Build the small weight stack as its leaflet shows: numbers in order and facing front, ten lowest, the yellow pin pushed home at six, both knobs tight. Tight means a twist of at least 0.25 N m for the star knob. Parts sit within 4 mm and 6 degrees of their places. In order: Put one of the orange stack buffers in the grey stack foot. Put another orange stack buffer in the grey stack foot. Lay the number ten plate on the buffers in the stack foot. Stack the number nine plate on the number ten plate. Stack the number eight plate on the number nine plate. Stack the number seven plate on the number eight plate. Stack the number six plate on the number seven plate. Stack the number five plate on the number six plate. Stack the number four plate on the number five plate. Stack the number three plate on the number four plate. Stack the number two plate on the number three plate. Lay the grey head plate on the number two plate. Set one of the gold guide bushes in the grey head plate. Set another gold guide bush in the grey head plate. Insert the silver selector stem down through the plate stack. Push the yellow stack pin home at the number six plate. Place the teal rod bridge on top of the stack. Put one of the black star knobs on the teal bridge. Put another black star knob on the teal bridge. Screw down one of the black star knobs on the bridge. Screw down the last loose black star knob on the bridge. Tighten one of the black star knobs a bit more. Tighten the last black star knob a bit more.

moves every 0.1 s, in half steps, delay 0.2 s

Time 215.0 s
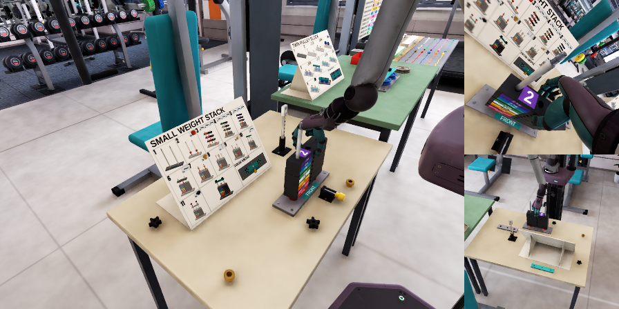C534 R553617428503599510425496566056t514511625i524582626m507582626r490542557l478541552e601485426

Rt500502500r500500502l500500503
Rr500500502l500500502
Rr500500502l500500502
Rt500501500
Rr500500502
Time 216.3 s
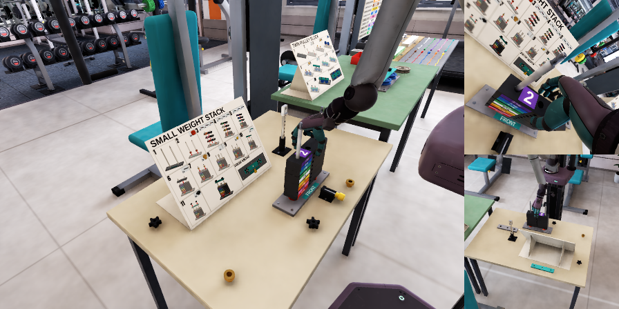C534 R553617428503599510425496566056t515512625i524582626m506582626r490540566l478539559e601485426

R502478499
R502456499
R502432499t500497500i500503500m500503500
R502400499
R502376499t500497500
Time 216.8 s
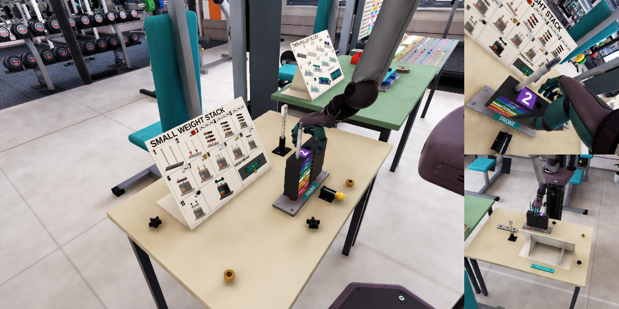C534 R553612428503599510425496566056t515512625i524582626m506582626r490540566l478539559e603479421

R502356501
R503352503
R508366515
R514388531500500500500
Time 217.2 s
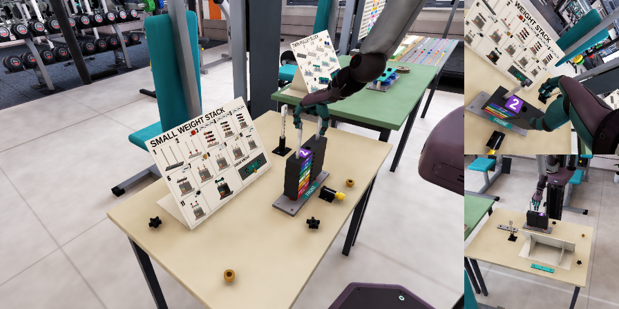C534 R553592428503599510425496566061t515509625i524585626m506585626r490540566l478539559e612459395

R524418561
R535444589
R541474603
R542498599
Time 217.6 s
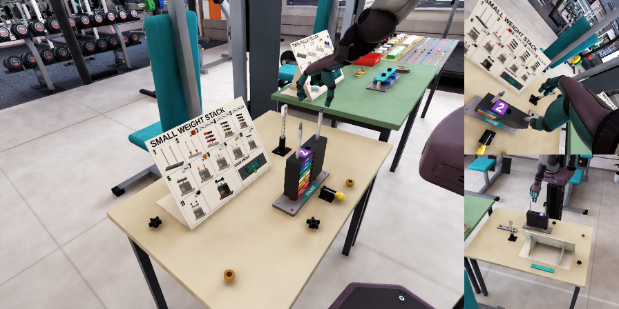C534 R555574434504599510425496566061t515509625i524585626m506585626r490540566l478539559e617453378

R539512590
R537532583500498500500
R535554583
R533582580
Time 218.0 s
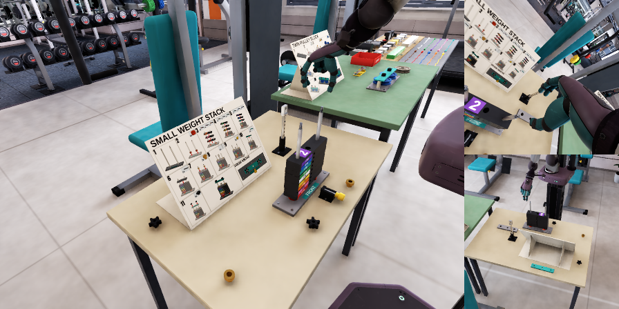C534 R562573451504599510425496566061t515509625i524585626m506585626r490540566l478539559e621456389

R532606578502500501500
R529624573e579616660
R528634568e574634648
R527638566502500501500e567642631
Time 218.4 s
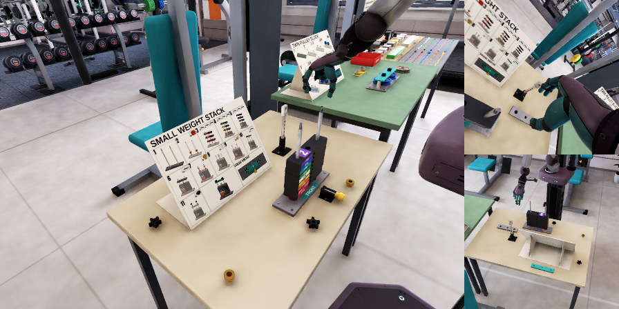C534 R567585463504599510424497565061t515509625i524585626m506585626r490540566l478539559e629464408

R527640566e556646612
R529642566e546648594
R529642566502498499500e538650577
R528638562e532644561
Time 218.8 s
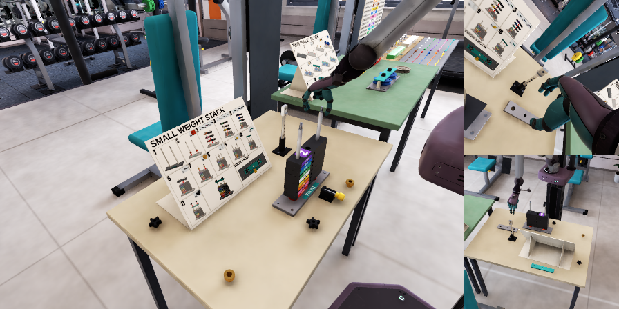C534 R572611477504599511424496565061t515509625i524585626m506585626r490540566l478539559e642493435

R525626557e524632546
R522606548e518612532
R515576535e511582520
R510548522e509556511
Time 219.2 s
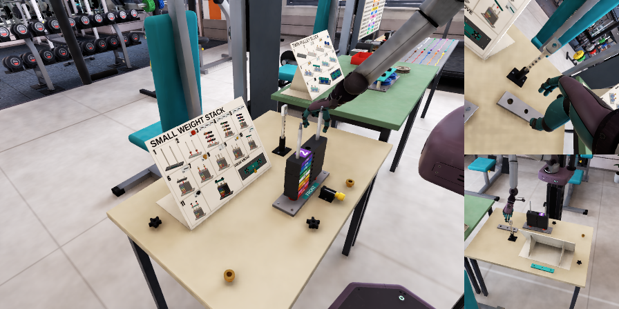C534 R576634488505599511424497565061t515509625i524585626m506585626r490540566l478539559e646516444

R505524510
hold
hold
hold
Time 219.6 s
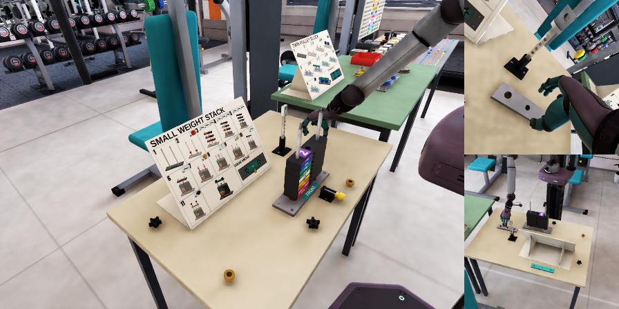C534 R578643492505599511424496564061t515509625i524585626m506585626r490540566l478539559e647523445

hold
hold
R501498498
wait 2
R501508498t500503500i499499500m500498500
R501520498t501514499i499494500m500493499r500500498l501500499
R499540498t500506500i499497500m500497499r500500499l501500500
